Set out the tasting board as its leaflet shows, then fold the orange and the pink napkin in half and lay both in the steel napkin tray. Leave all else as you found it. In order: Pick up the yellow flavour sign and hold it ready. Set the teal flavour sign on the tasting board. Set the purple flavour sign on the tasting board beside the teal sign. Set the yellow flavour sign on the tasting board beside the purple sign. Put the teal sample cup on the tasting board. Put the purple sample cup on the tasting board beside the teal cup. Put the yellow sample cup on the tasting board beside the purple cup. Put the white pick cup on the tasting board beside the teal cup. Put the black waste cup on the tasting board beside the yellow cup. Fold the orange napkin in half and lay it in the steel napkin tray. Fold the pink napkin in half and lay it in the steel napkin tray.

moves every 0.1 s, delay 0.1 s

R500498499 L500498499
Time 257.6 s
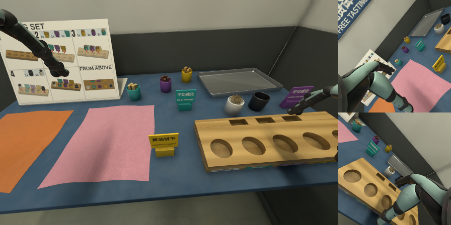C544 R560548285500600500504500600080t513490603i518589604m503590605e625530236 L456524283500600500496500400080t513510603i518411604m503410605e387510253

R500494498e500496499 L500494497e499495496
R500485497501500500500e499485494 L500485495501500500500e498482487
R499476495e499476492 L499477494e498473483
R499473495501500500500e498473493 L499473495e498471485
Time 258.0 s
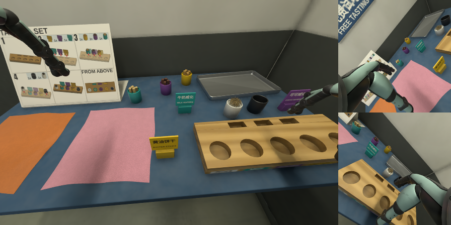C542 R561548287500600501505499600080t513490603i518589604m503590605e625529236 L457524285500600501496501400080t513510603i518411604m503410605e387509251

R500476499e498474494 L499475499e500473489
R500481502e498476495 L500481503e500476492
R500489503499500500500e499479496 L501489504e498480494
R500498503e500488497 L500497503e498488496
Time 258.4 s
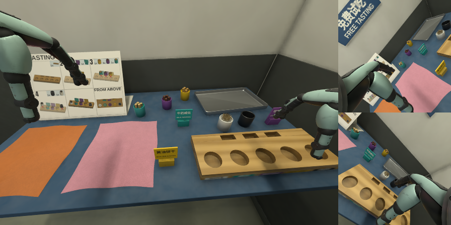C538 R561554297500600500505500600080t513490603i518589604m503590605e625533242 L457530295500600500495500400080t513510603i518411604m503410605e387512255

L500501501500500500500
hold
hold
hold
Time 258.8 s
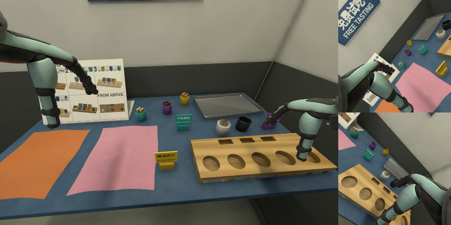C538 R561557298500600500505500600080t513490603i518589604m503590605e625534243 L457533296500600500495500400080t513510603i518411604m503410605e387513256

L510508500500499500500t500498501i500502501m500503500
L521520503500498500500t500492501i500508501m500508500
L529529507500497500500t500489501i500511501m500512500
L534535509500497499500t500488500i500512500m500512500
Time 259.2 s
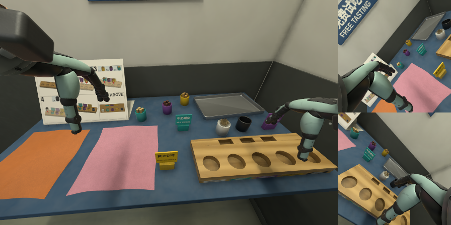C538 R561557298500600500505500600080t513490603i518589604m503590605e625534243 L467543299500600500499500400068t513501605i518421606m503420605e393512263

L535537509500497499500t500488500i500511500m500512500
L535537509501497499500t500488500i500511500m500512500
L535538508501497499500t500486500i500512500m500512500
L534538508501497500500t500488500i500511500m500512500
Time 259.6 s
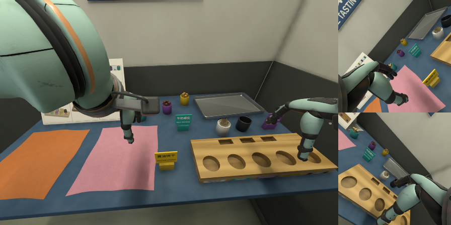C538 R561557298500600500505500600080t513490603i518589604m503590605e625533243 L481559303500600500503500400043t513489605i518433606m504433605e407513276

L531537508501497499500t500495500i500502500m500501500
L527536507500498499500t501484497i500510498m500505499
L520529504500499499500t500498500i500503500m500503500e524520519
L511520502501499499500t500493499i500507499m500505499
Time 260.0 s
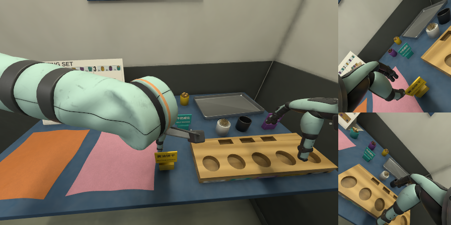C538 R561556298500600500505500600080t513490603i518589604m503590605e625533242 L494575307500600499507499400023t513477604i518442605m504440605e420519286

L504510501t501483495i499513497m500509498
Lt500503500i500498500m500500501
Lm500498501
hold
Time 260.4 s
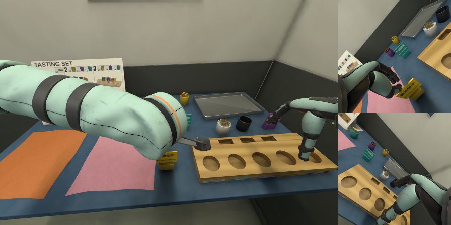C538 R561556298500600500505500600080t513490603i518589604m503590605e625533243 L494577307500600500507500400022t513476603i518442605m503442605e422521287

L499499499t499506501
hold
L499498498
L498497498
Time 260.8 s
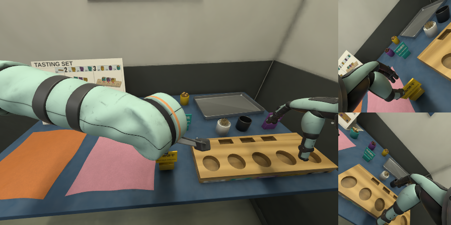C538 R561556298500600500505500600080t513490603i518589604m503590605e625533242 L494577307500600500507500400027t512480604i518441605m503441605e422521287

hold
hold
hold
L500508500
L500517501
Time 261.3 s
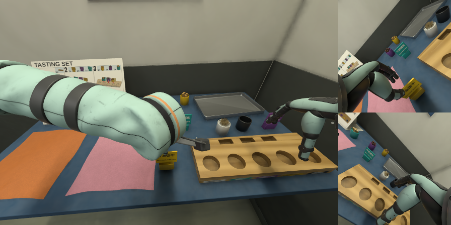C538 R561556298500600500505500600080t513490603i518589604m503590605e625533243 L494578307500600500507500400027t512480604i518441605m503441605e422522287

L499522501
L499523500
L499520499
L499515498500500500500
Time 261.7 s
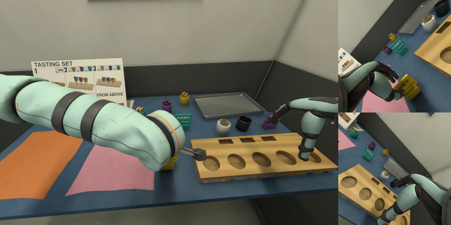C538 R561556298500600500505500600080t513490603i518589604m503590605e625533242 L494588308500600500507500400027t512480604i518441605m503441605e423527290

L499507498
L499501499
hold
hold
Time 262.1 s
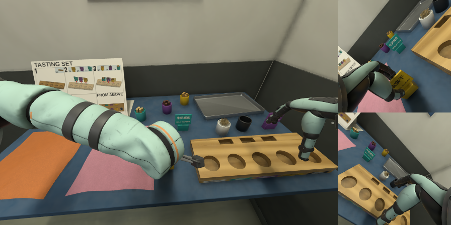C538 R561556298500600500505500600080t513490603i518589604m503590605e625533242 L494591307500600500507500400027t512480604i518441605m503441605e423529291

Lt501494500i500506500m500506500
Lt502485500i501509501m500511500
Li500509500m500512499
Li500510499m500510498
Li499508499
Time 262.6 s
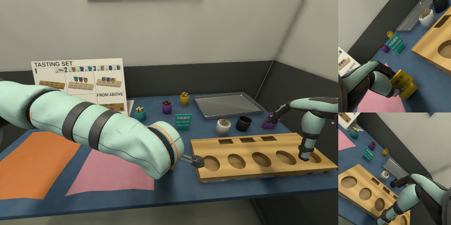C538 R561556298500600500505500600080t513490603i518589604m503590605e625533242 L494591307500600500507500400005t514468604i518449606m503452605e423529291

Lm500505499
Lt499496498i499507498m500506498
Lt499493498i500509497m500506498
Lt499491497i500510496m501506498
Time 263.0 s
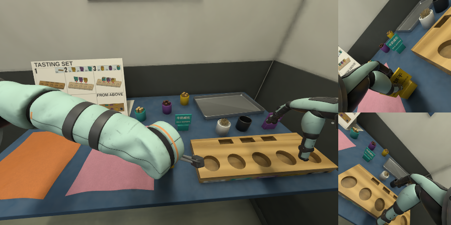C538 R561556298500600500505500600080t513490603i518589604m503590605e625533242 L494591307500600500507500400000t514468605i517455605m503457604e423529291

Lt499488496i500510495m501504498
Lt499485495m501503498
hold
R498499501t500502501i500498501m500497500 L499497499
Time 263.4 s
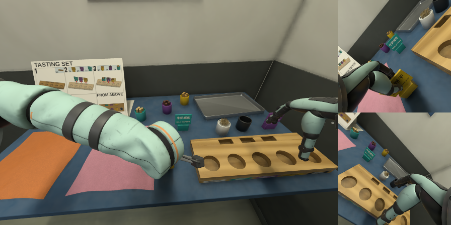C538 R561556298500600500505500600080t513490603i518589604m503590605e625533242 L494591307500600500507500400000t513469605i519457604m504457604e423529291

R490501509t500508501i500492501m500492500 L499490499
R481504519500499500500t500511501i500489501m500488500 L498482498
R473507528500498500500t500512500i500488500m500488500 L493473497
R469508533t500512500i500489500m500488500 L488465495
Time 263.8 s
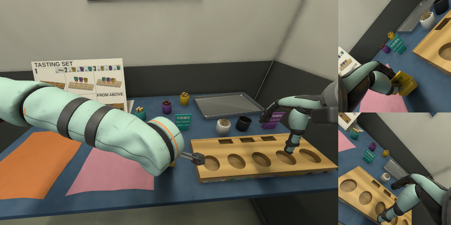C538 R555558304500600500504500600068t513499605i518579606m503580605e619535255 L493586307500600500507500400000t513468605i519457604m504456604e421524288

R467509535501499500500t500512500i500489500m500488500 L485460493
R466509535501498500500t500514500i500488500m500488500 L483458492
R467510535501498500500t500512500i500489500m500488500e469501532 L483460493
R467510535501498500500t500505500i500498500m500499500e469500528 L485464493e483489486
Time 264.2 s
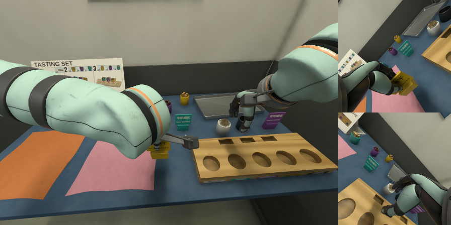C538 R541563320500600499501501600039t513513605i518565606m503566605e606537271 L487569304500600500507500400000t513468605i519457604m504456604e413515280

R468510535t501516497i500490498m500495499e468501526 L489472494
R468512536501499500500t500502500i500497500m500497500e468504524 L492481496
R468512536502498501500t500507499i500493499m500495499e466504522 L496489498
R469512535502498501500t501517495i499487497m500491498e466504519
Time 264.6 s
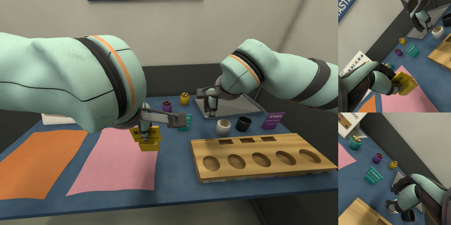C538 R527569336501600498499502600023t513523604i518558605m503560605e591537281 L483559303500600500507500400000t513468605i519457604m504456604e409512276

R471512533t500497500i500502500m500500501 L500498499
R473514529502498500500m500502501e466508515
R480513521t499488503e474505510
R488511513e484506506
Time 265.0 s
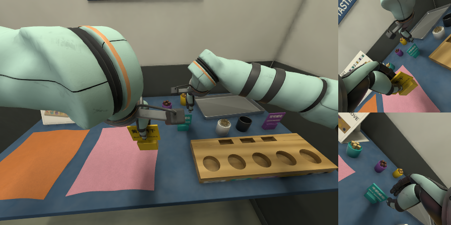C538 R513576351501600499496501600024t513522604i518558605m503559605e577538287 L483559303500600500507500400000t513468605i519457604m504456604e410512276

R496506506501500501500
Rt500499500
hold
R500498498
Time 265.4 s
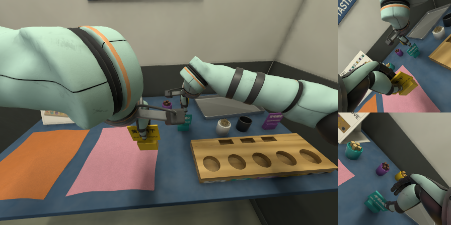C538 R512578353500600500496500600026t512520605i518559605m503559605e576539288 L483559303500600500507500400000t513468605i519457604m504456604e409512276

hold
hold
R501497499
R501496498 L501498499
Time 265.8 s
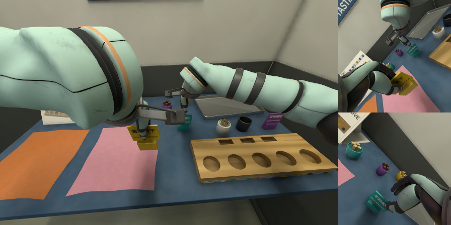C538 R512577352500600500496500600027t512520604i518559605m503559605e576539288 L483559303500600500507500400000t513468605i519457604m504456604e409512276

hold
hold
hold
R500508500
R500518500
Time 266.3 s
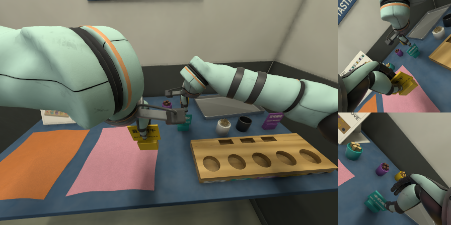C538 R512578352500600500496500600027t512520604i518559605m503559605e576540288 L483559303500600500507500400000t513468605i519457604m504456604e410512276

R500523500
R500523499
R500520498
R500515498
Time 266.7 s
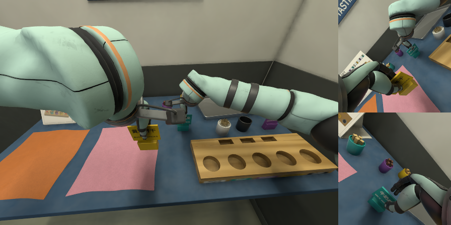C538 R512589353500600500496500600027t512520604i518559605m503559605e576545288 L483559303500600500507500400000t513468605i519457604m504456604e410512276

R500508499
hold
hold
hold
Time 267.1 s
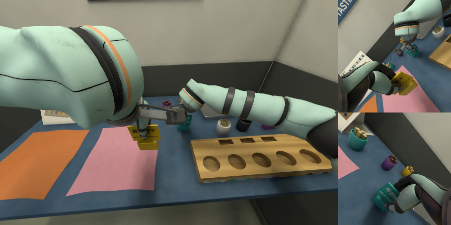C538 R512592353500600500496500600027t512520604i518559605m503559605e577547289 L483559303500600500507500400000t513468605i519457604m504456604e410512276

Rt501513500i500491500m500489500
Rt502515500i501491501
Ri500491501m500488499
Ri500490499m500492498
hold
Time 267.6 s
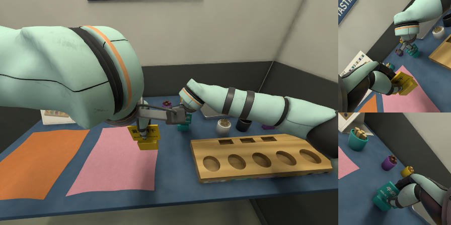C538 R512592353500600500496500600002t514533605i518549606m503547605e576547289 L483559303500600500507500400000t513468605i519457604m504456604e410512276

Rt500503499m500494498
Rt499505498i499493497m500495498
Rt499507496i499491496m501494497
Rt499509495i499489495
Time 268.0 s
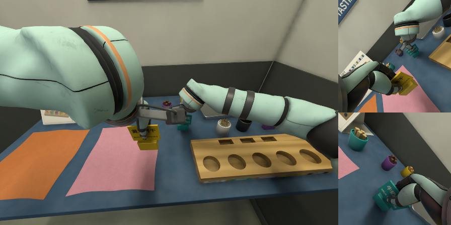C538 R512592353500600500496500600000t514532605i518545605m503543604e577547289 L483559303500600500507500400000t513468605i519457604m504456604e410512276

Rt499512494i499489494m501496497
Rt499515494m500497498
hold
R501497498
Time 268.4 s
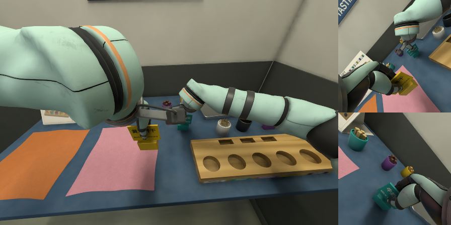C538 R512592353500600500496500600000t513531604i517543603m504543603e577547289 L483559303500600500507500400000t513468605i519457604m504456604e410512276

R502490497
R505483495
R516480488500499500500
R528480480
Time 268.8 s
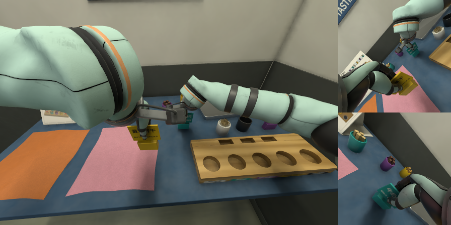C538 R514587351500600500496500600000t512531604i517543603m504544603e581543287 L483559303500600500507500400000t513468605i519457604m504456604e410512276

R537480475500498500500
R541481472500497500500
R542484470499497500500e542498474
R542487470499498500500e540499471
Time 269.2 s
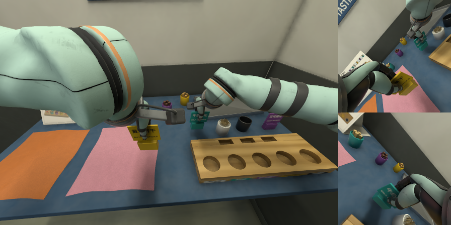C538 R530580341500600501492499600000t512532604i517543603m504544603e599540277 L483559303500600500507500400000t513468605i519457604m504456604e409512276

R540491472499498500500
R537496473499498499500
R527503480499498499500
R516509488
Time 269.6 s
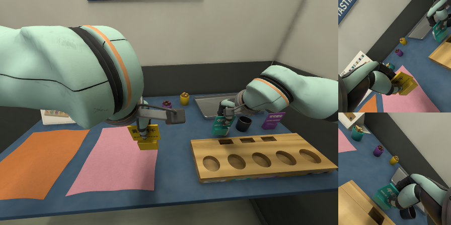C538 R547577329500600501489499599000t512532604i517543603m504544603e614539264 L483559303500600500507500400000t513468605i519457604m504456604e409512276

R507506495
R501501498
hold
L500498498
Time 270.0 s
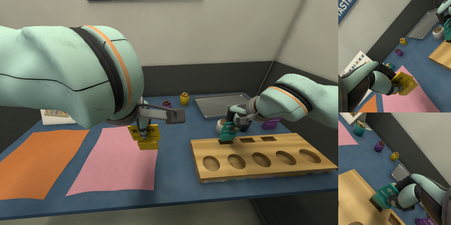C538 R550580327500600500488500599000t512532604i517543603m504544603e615539262 L483559303500600500507500400000t513468605i519457604m504456604e409512276

hold
R500500499498502498500
R499502500497503497500
R498502500497504496500
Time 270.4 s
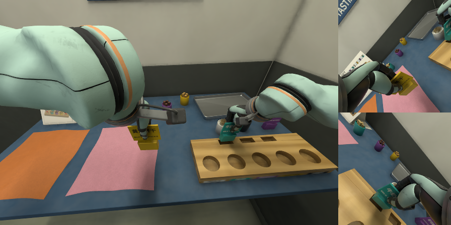C538 R550581327502600498490502600000t512532604i517543603m504544603e614539264 L483559303500600500507500400000t513468605i519457604m504456604e409512277

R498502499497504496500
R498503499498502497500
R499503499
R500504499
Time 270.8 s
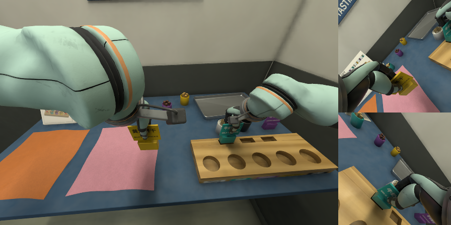C538 R550583327507600494495506600000t512532604i517543603m504544603e612539266 L483559303500600500507500400000t513468605i519457604m504456604e410512276

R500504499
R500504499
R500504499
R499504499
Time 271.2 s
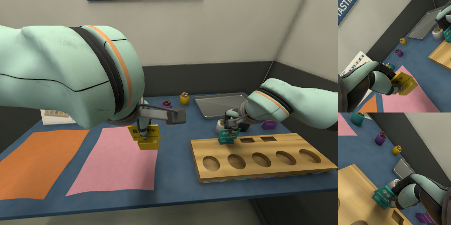C538 R550585327507600494495506600000t511531604i517542603m504544604e612540266 L483559303500600500507500400000t513468605i519457604m504456604e410512276

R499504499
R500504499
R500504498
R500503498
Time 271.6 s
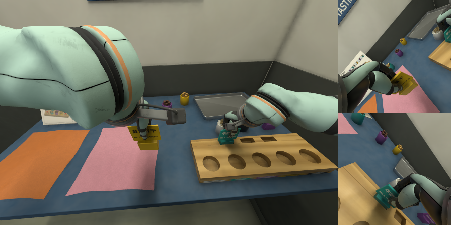C538 R550588327507600494495506600000t511531604i517542603m504544604e612541266 L483559303500600500507500400000t513468605i519457604m504456604e410512276

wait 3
Rt500502500i500501501m500500501
Rt500499500i500499500m500499500
Ri500501500m500501500
R499497499t500499499i500501499m500501499
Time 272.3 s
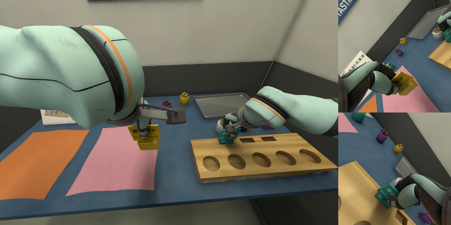C538 R550588327507600495495506600001t511529604i517543604m504544604e612541266 L483559303500600500507500400000t513468605i519457604m504456604e410512276

R499487499t500499500i500502500m500503500
R500474499t500498500i500503500m500503500
R503465499501500502500t501492500i500510501m500511501
R506463499503499503500t502492500i500512501m500511501
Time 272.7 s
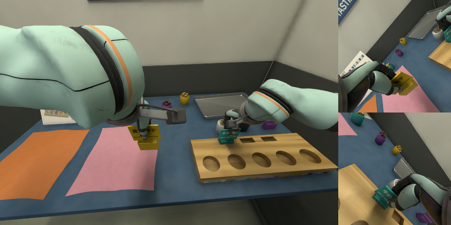C538 R550581327506600495495506600006t511528604i517546603m504547604e612537265 L483559303500600500507500400000t513468605i519457604m504456604e410512276

R509472498504498504500t502493500i500510501m500510501
R511484498504498504500i500506501
R507493499
R501497499500499501500
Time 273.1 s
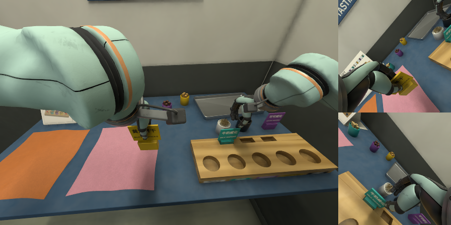C538 R554571327500600500492500600025t513520604i517558605m504559605e616536260 L483559303500600500507500400000t513468605i519457604m504456604e409512277

R499498499
Ri500501500
hold
Re498492500 Le500503502
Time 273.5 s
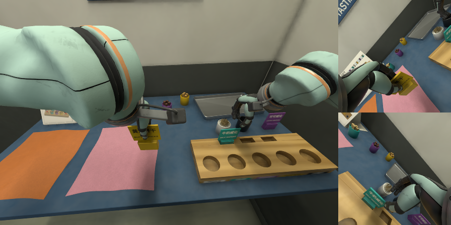C538 R554571327500600500491500600026t513520604i517559605m504559605e616536259 L483559303500600500507500400000t513468605i519457604m504456604e410512276

Re497483496
R499498499e494480497
Re494479496
Re494481496
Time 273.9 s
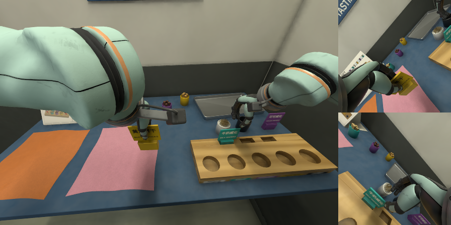C538 R554571327500600500491500600027t513520604i517559605m504559605e615527257 L483559303500600500507500400000t513468605i519457604m504456604e410512277

Re493480496
Re493482497
hold
hold
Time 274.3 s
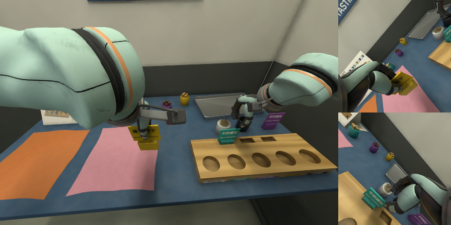C538 R554571328500600500491500600027t513520604i517559605m504559605e613520255 L483559303500600500507500400000t513468605i519457604m504456604e410512277

hold
hold
hold
B502498500
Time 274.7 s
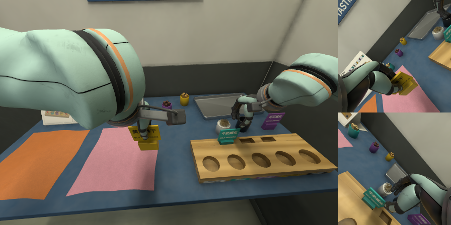C538 R554572328500600500491500600027t513520604i517559605m504559605e613520255 L483559303500600500507500400000t513468605i519457604m504456604e410512277

B508490499
B518479498
B527469497
B532462496
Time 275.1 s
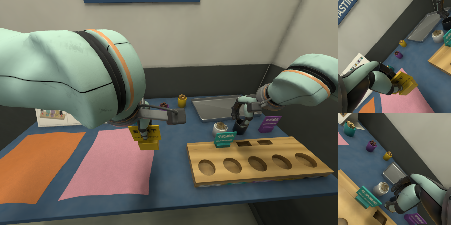C537 R555572328500600500491500600027t513520604i517559605m504559605e611521255 L484559304500600500507500400000t513468605i519457604m504456604e409513276

B533461496
B530465497
B524473498
B514484498
